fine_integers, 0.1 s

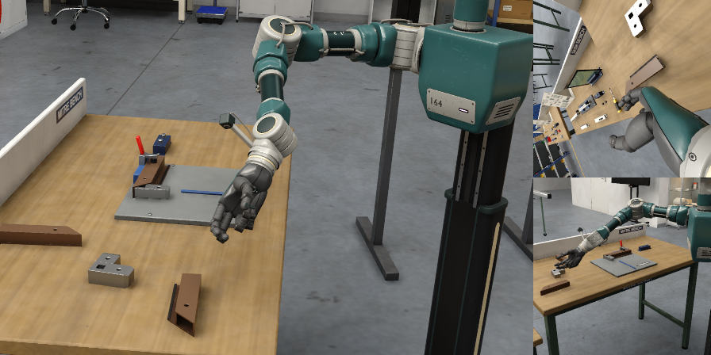R 758 33 194, 67 74 -10, 35 -43 -83, 60, tips 15 10 124, 24 84 125, 6 84 125, -10 40 66, -21 39 59. Base. Camera 1593 1022 793, -63 -68 -37, -75 66 5
75807,3292,19389,-17686,1414,-9773,5959,1506,969,12406,2380,8438,12522,619,8419,12496,-1021,4038,6598,-2103,3920,5931,0,0,0

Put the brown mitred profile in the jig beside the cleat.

76590,2267,18581,-18925,36,-9765,5997,1510,948,12405,2374,8447,12507,625,8478,12488,-1026,4044,6547,-2094,3876,5934,-12,-11,2
